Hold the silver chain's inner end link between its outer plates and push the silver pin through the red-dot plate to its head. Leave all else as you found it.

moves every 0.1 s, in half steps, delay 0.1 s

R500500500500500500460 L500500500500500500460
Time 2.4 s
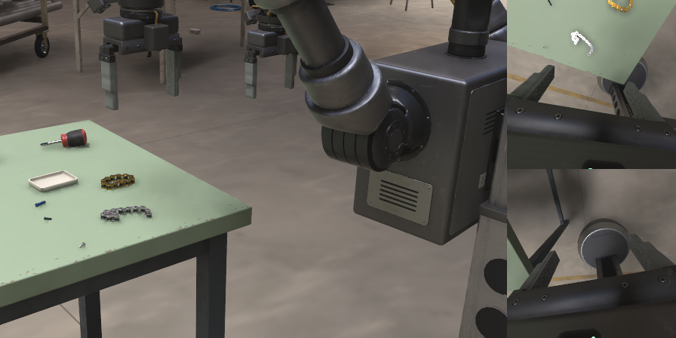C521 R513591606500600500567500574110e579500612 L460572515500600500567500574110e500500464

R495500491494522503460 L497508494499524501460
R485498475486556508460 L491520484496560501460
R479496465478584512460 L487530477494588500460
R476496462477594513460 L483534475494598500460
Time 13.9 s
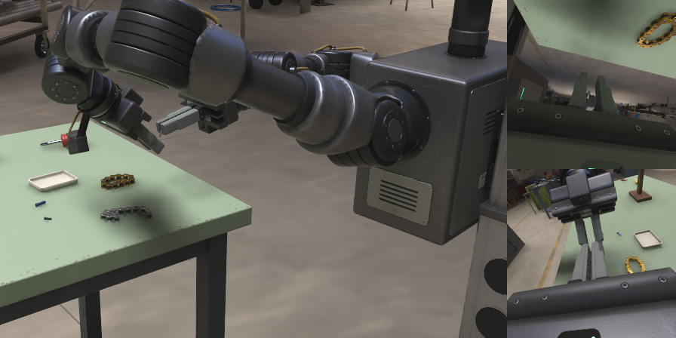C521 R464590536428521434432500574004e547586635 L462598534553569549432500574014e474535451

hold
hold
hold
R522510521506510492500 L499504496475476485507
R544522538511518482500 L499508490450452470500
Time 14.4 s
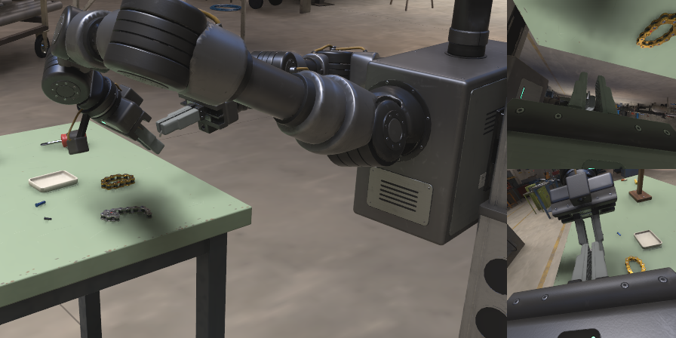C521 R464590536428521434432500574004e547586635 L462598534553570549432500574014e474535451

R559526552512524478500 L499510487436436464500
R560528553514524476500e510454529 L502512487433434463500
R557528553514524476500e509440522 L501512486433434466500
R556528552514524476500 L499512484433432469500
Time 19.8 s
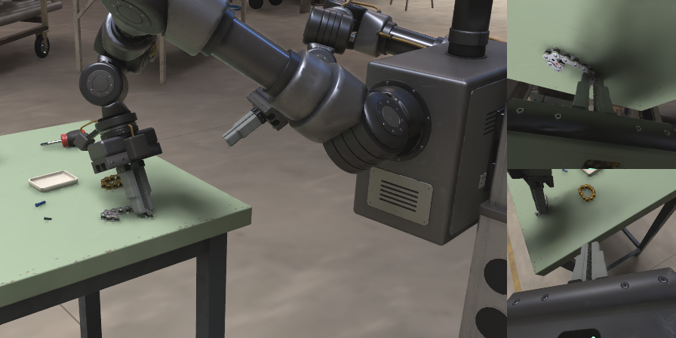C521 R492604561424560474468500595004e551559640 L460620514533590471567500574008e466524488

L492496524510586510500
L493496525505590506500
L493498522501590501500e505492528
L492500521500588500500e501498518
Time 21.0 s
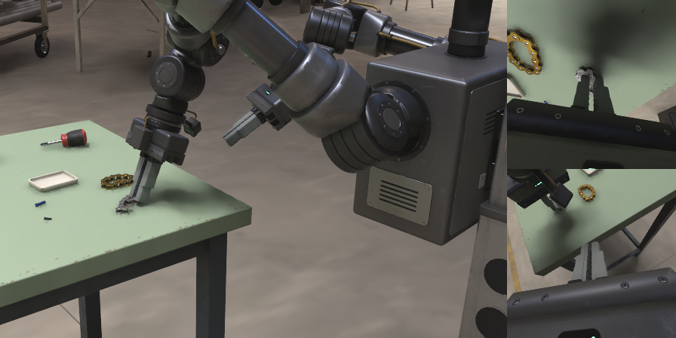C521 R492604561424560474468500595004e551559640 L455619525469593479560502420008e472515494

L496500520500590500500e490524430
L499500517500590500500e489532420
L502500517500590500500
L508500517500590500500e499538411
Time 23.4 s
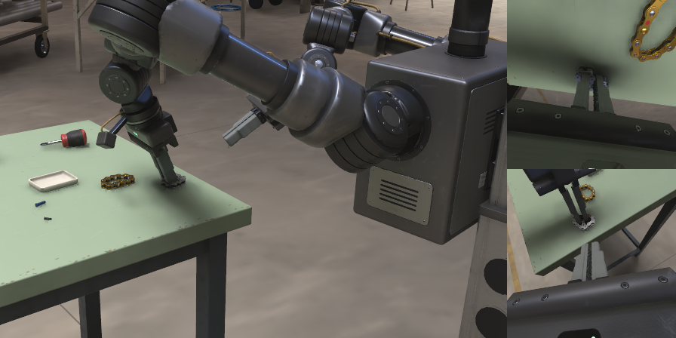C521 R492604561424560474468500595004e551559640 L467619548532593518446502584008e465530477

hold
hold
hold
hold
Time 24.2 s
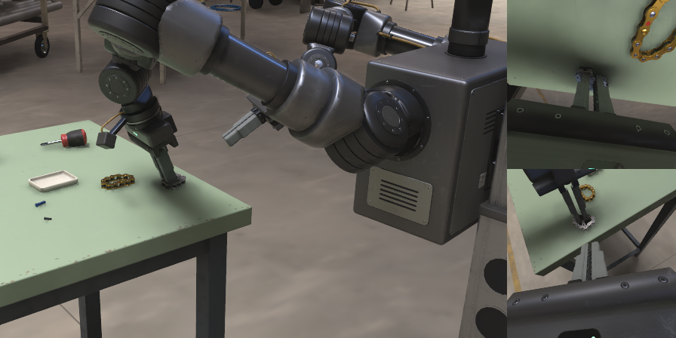C521 R491604561424560474468500595004e551559640 L467619548532593519446502584008e465530477

R411532468500494500500e478546471 L463502499499532499500
R413530471500494500500 L465502500499524499500
R433524475499494501500 L470500500500514500500
R455518481 L476500500
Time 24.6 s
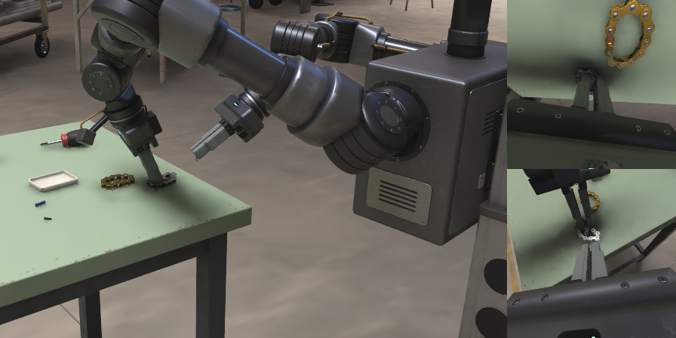C521 R475609556426561472465500593004e547567635 L460619548536593512463502593008e464528484

R475512491 L484500501500502500500
hold
hold
hold
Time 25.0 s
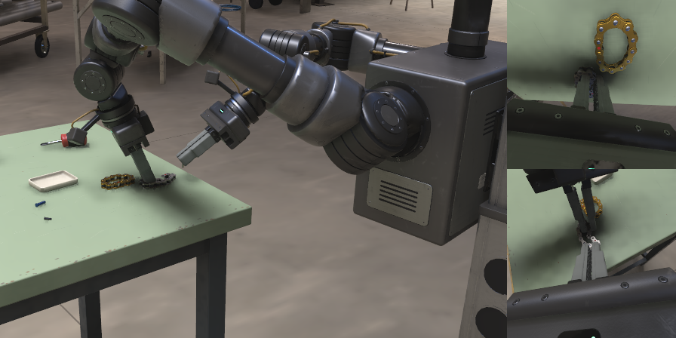C521 R471611554426560470463501593004e546571632 L457620548536593511464502593008e464528487

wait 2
L501500501504500499500
L501498501509500495500
L501498501
hold
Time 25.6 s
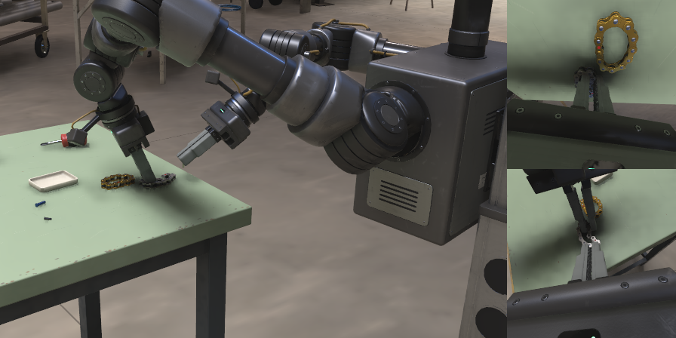C521 R471611554426560470463501593004e546571632 L458619548537592514464500593008e464529485

hold
L501500501
hold
hold
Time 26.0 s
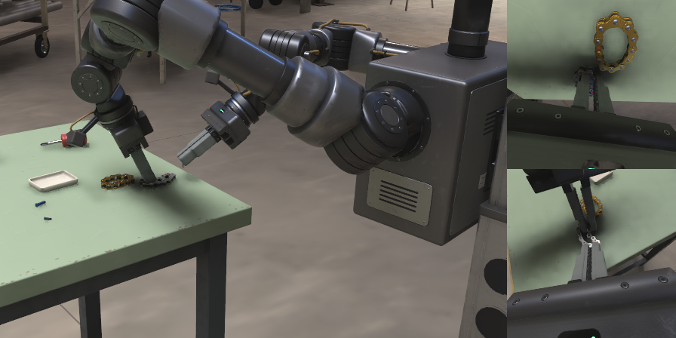C521 R471611554426560470463501593004e546570632 L458619548538591515464499593008e464529485

hold
L503500503
L504500507
L505500509
L504500510
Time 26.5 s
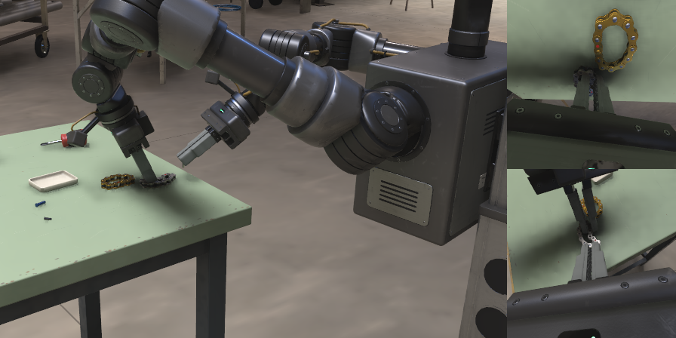C521 R471611554426560470463501593004e546570632 L458619549538591515464499593008e464529485

L505500509
L504500507
L504500504
hold
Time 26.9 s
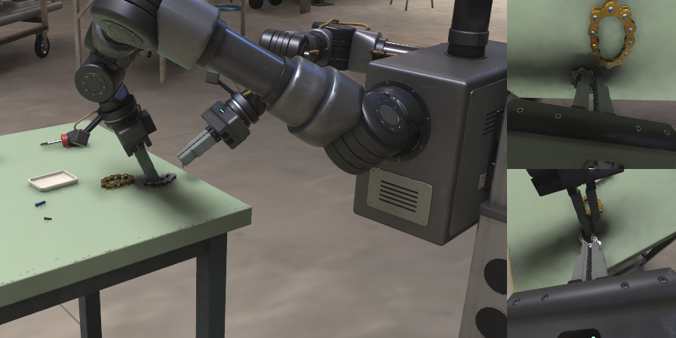C521 R471611554426560470463501593004e546570632 L459620550538591515464499593008e464529486

hold
hold
L500500503
hold
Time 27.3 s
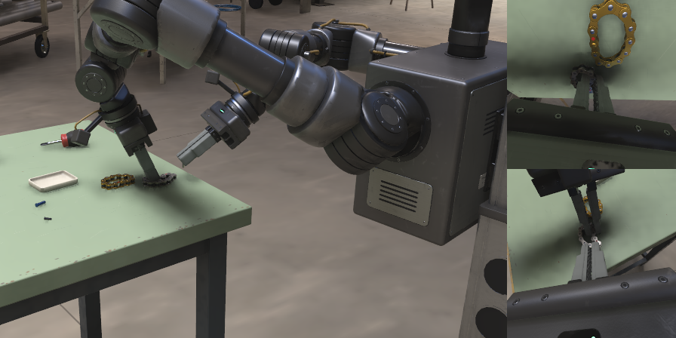C521 R471611554426560470463501593004e546570632 L459620550538591515464499593008e464529486

L500498506
hold
L501500504
L501500501
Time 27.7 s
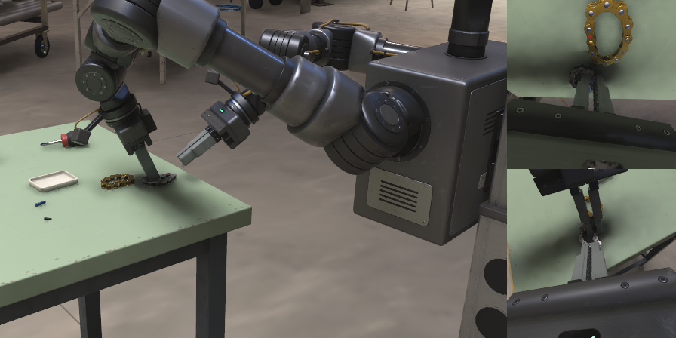C521 R471611554426560470463501593004e546571632 L459619551538591515464500593008e463529487

hold
hold
R485504498
R468508495500502500500
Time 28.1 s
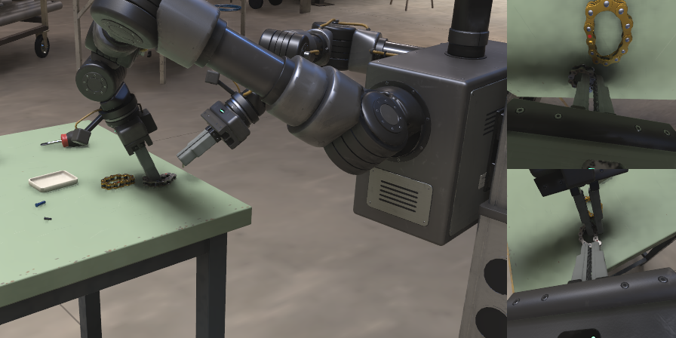C521 R471611554426560470463501593004e546571632 L459619551538591515464499593008e463529487

R458510493
R458508493
R470508495
R483508497
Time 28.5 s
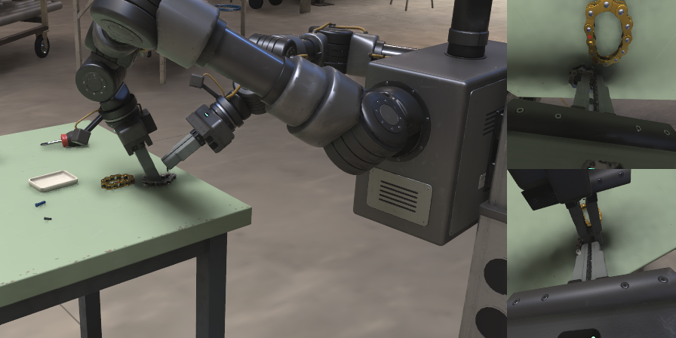C521 R463613552426560471464501593004e544572628 L459619551538591515464499593008e463529487

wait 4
R501498499
hold
hold
hold
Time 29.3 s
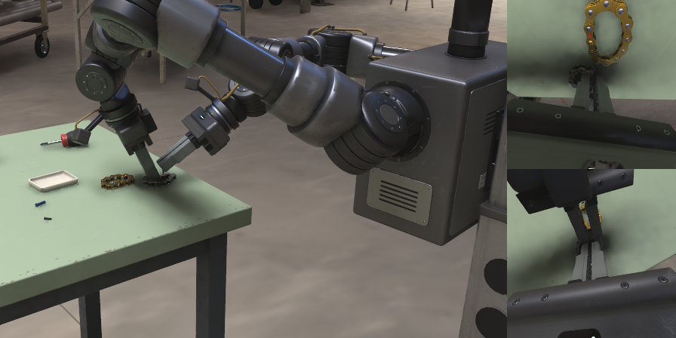C521 R462614552425560471464501593004e544573627 L459619551538591515464499593008e463529487

R500504500
R500506500
hold
hold
hold
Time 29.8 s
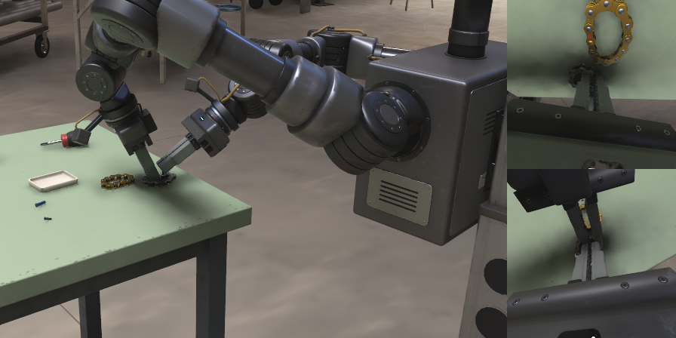C521 R462615552425560471464501593004e544574627 L459619551538591515464499593008e463529487

L500498500500502503500
L499498499498502504500
L499498499498500504500
L500500500
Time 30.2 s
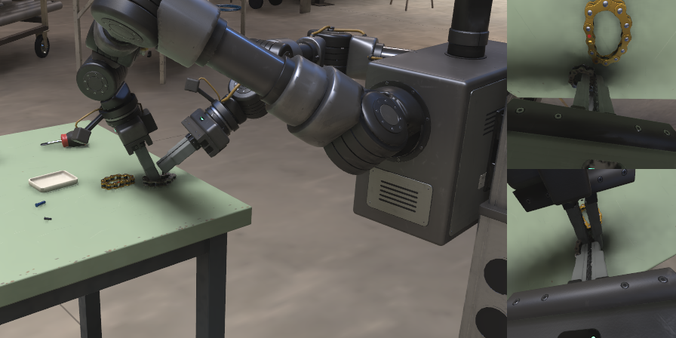C521 R462615552425560471464501593004e544574627 L459619551537592514465499594008e464529487

hold
hold
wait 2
L501498501501500499500
hold
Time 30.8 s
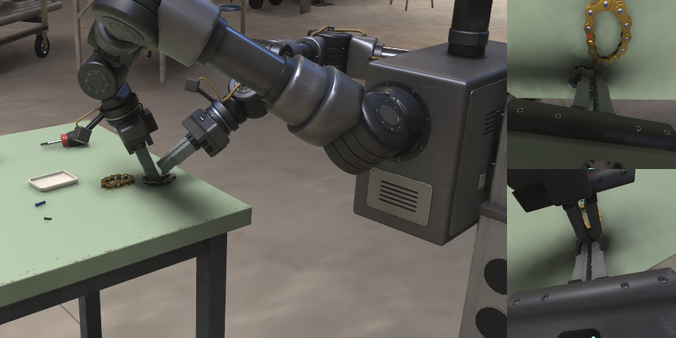C521 R462615552425560471464501593004e544574627 L459619551536592514465499594008e464529487

L500500500
hold
hold
hold
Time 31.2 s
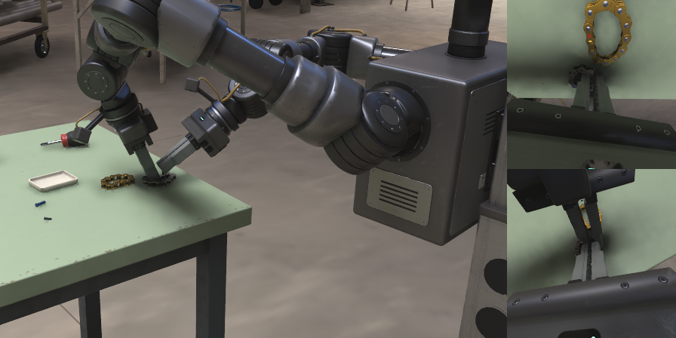C521 R462615552425560471464501593004e544574627 L459619551536592515465499594008e464529487

R501504499
R501506499
hold
hold
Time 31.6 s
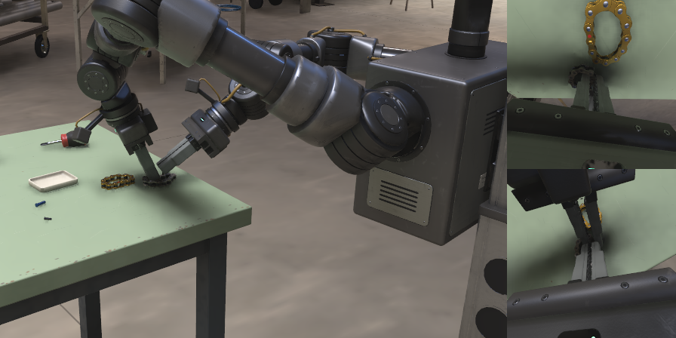C521 R462615552425560471464501593004e544574627 L459619551536592515465499593008e464529487

hold
R500508500
R500510500
R500510500
hold
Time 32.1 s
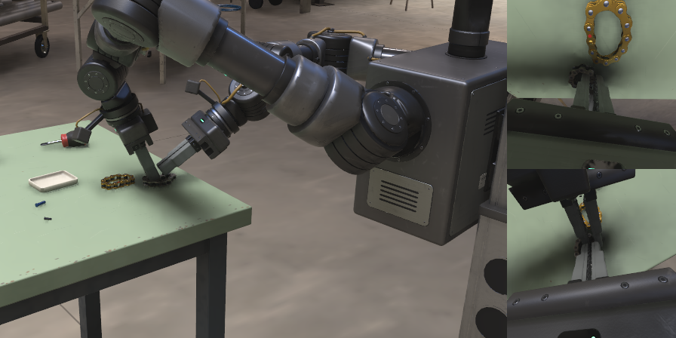C521 R462616552425559471464501593004e544574627 L459619551536592515465499594008e464529487

hold
R500504500
R500502500501500499510
R500502500501500499509
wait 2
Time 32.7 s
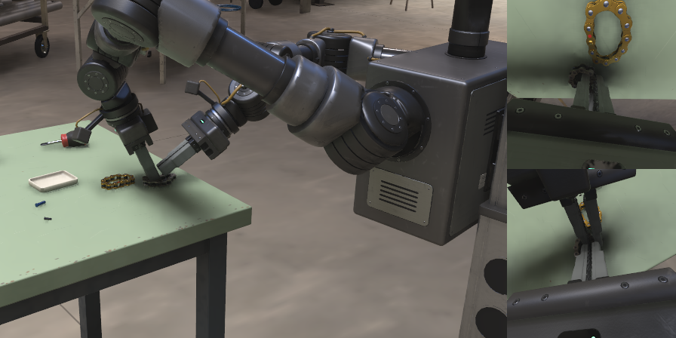C521 R462616552425560471464500593011e544574627 L459619551536592515465499594008e464529487

R500498500
R501490499
R501484499500500500495
R500486500
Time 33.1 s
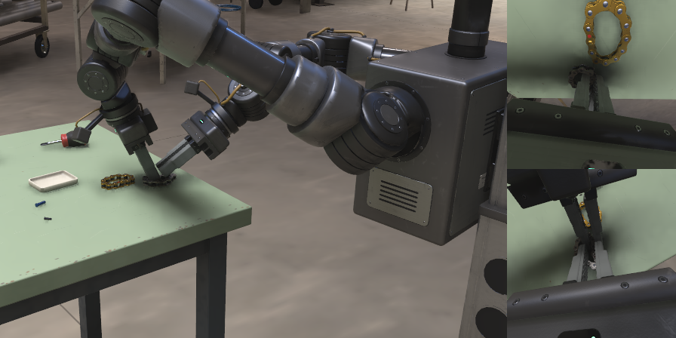C521 R461616552425560471464500593013e544574626 L459619551536592515465499593008e464529487

R500494500500500500497
R500498500
hold
hold
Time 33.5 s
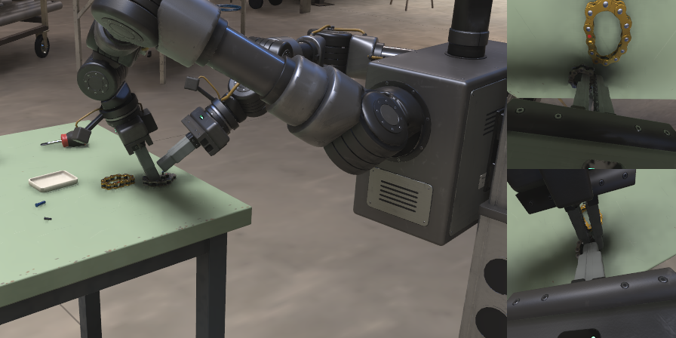C521 R462614551426560471464500593000e543573626 L459619551536592515465499593008e464529487

R500504500
R500508500
R500510500
R501512501
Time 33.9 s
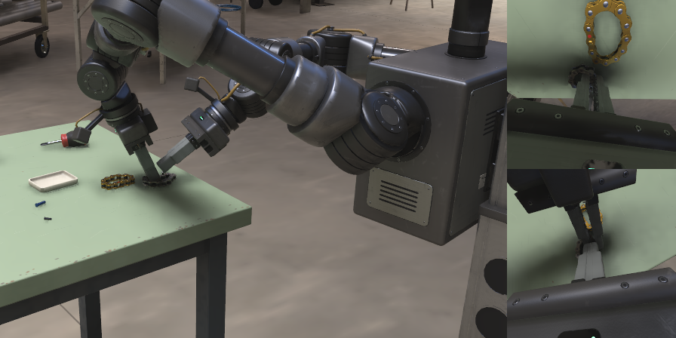C521 R461614551425560471464500593000e543573626 L459619551536592515465499593008e464529487

R501514501e499502501
R500516500e499500499
R499520501
R499518501
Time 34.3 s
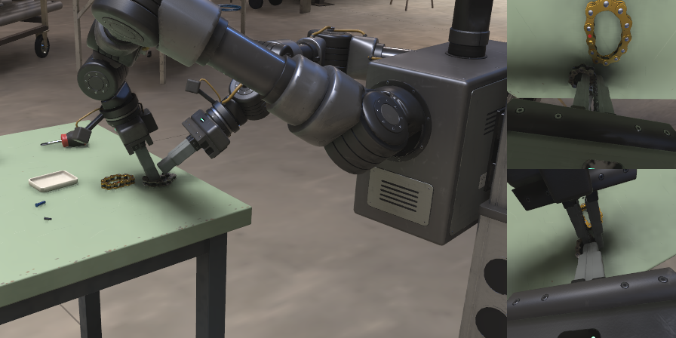C521 R462616551425560471464500593000e544574627 L459619551536592515465499593008e464529487

hold
hold
hold
R499514501 L500498500502500487500
